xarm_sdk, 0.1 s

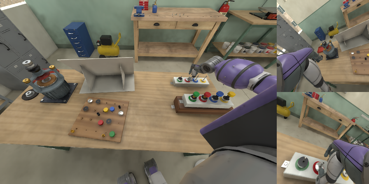R 456 -590 76, 7 7 -100, 75 -66 0, 26, tips 16 19 106, 16 75 108, 7 44 74, -10 40 66. L 339 382 430, 0 0 -100, -100 0 0, 96, tips 15 12 123, 21 -106 124, 4 -106 125, -12 -107 122. Base. Head -24 53. Camera 146 -30 566, 55 -25 -80, -41 -91 0
right.set_servo_cartesian([455.8, -590.3, 76.2, 179.8, -5.4, 48.6])
right.set_gripper_position(229)
right.move_thumb(16.5, 18.6, 106.5)
right.move_index(16.3, 75.3, 108.0)
right.move_middle(6.6, 43.6, 74.1)
right.move_ring(-9.8, 40.5, 65.5)
left.set_servo_cartesian([338.9, 382.3, 429.6, -179.9, -0.1, -90.0])
left.set_gripper_position(850)
left.move_thumb(15.1, 12.0, 123.1)
left.move_index(21.1, -105.7, 124.2)
left.move_middle(4.0, -106.2, 125.3)
left.move_ring(-12.5, -106.9, 121.5)
base.move(0.0, 0.0, 0.0)
head.move(-24.1, 53.1)

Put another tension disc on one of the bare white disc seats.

right.set_servo_cartesian([457.5, -579.0, 101.2, 180.0, -5.4, 48.7])
right.set_gripper_position(232)
right.move_thumb(16.4, 17.7, 106.6)
right.move_index(16.2, 75.4, 107.9)
right.move_middle(6.6, 43.6, 74.2)
right.move_ring(-9.8, 40.4, 65.7)
left.set_servo_cartesian([338.9, 382.5, 429.4, -179.9, -0.1, -90.0])
base.move(-0.1, 0.2, 0.0)
head.move(-24.2, 53.1)
